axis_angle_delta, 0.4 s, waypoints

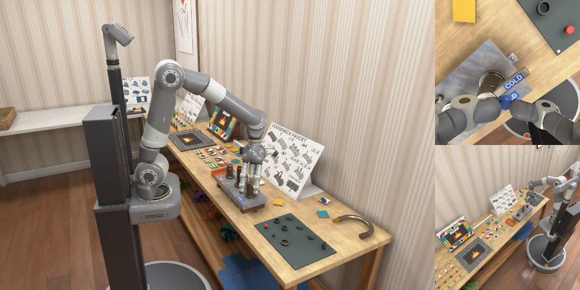R 495 24 164, 0 0 -100, -45 -89 0, 8, tips 0 -19 158, 30 100 174, 0 13 160, -30 100 174. Base. Camera 159 -1099 822, 14 91 -39, 99 -16 -1

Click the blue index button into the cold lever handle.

position: -0.6 3.0 0.0; rotation: 0.01 -0.15 -0.99 0.6; gripper: 0.0; thumb: 0.0 0.3 -0.2; index: 0.0 0.0 0.0; middle: 0.0 -0.4 -0.2; ring: 0.0 0.0 0.0
base: 0.0 0.0 0.0
